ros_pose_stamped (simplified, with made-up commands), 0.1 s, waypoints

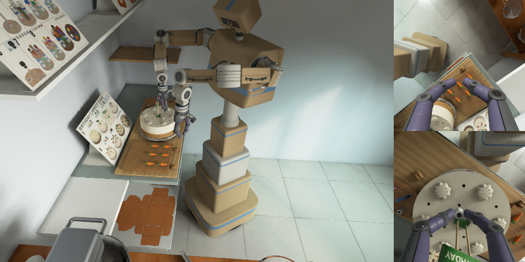R 364 -242 998, 0 0 -100, 2 100 0, 13, tips 0 -16 146, 0 14 146. L 436 184 1121, 0 0 -100, 94 35 0, 12, tips 0 15 146, 0 -14 147. Base. Camera 835 1044 1893, -38 -68 -62, -88 47 3
right_pose: {position: {x: 0.3644, y: -0.2422, z: 0.9979}, orientation: {x: -0.012, y: -1.000, z: 0.002, w: 0.001}}
right_gripper: {position: 0.0133}
right_thumb: {thumb_x: 0.0000, thumb_y: -0.0157, thumb_z: 0.1458}
right_index: {index_x: 0.0000, index_y: 0.0142, index_z: 0.1463}
left_pose: {position: {x: 0.4356, y: 0.1840, z: 1.1205}, orientation: {x: -0.568, y: -0.823, z: -0.001, w: 0.001}}
left_gripper: {position: 0.0117}
left_thumb: {thumb_x: 0.0000, thumb_y: 0.0146, thumb_z: 0.1463}
left_index: {index_x: 0.0000, index_y: -0.0137, index_z: 0.1468}
base: {forward: 0.0000, left: 0.0000, turn_left: 0.000}

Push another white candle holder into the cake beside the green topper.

right_pose: {position: {x: 0.3642, y: -0.2426, z: 0.9959}, orientation: {x: -0.016, y: -1.000, z: 0.001, w: 0.001}}
right_gripper: {position: 0.0093}
right_thumb: {thumb_x: 0.0000, thumb_y: -0.0134, thumb_z: 0.1457}
right_index: {index_x: 0.0000, index_y: 0.0114, index_z: 0.1457}
left_pose: {position: {x: 0.4350, y: 0.1838, z: 1.1209}, orientation: {x: -0.568, y: -0.823, z: 0.000, w: -0.002}}
left_gripper: {position: 0.0105}
left_index: {index_x: 0.0000, index_y: -0.0136, index_z: 0.1469}
